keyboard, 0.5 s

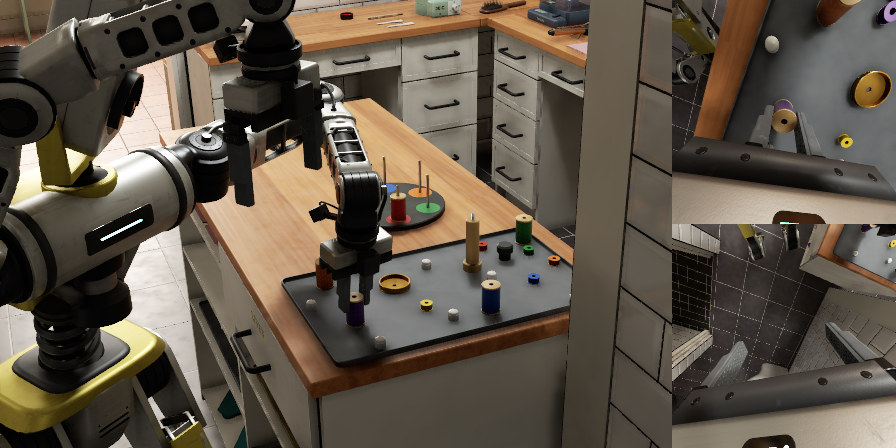R -84 416 1002, 0 100 0, 60 0 80, 110. L -10 799 1373, -7 99 12, 84 0 54, 29. Base. Camera 848, -2 43 90, 100 5 0

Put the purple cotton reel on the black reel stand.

L> d1 r17 w26 q2 x4
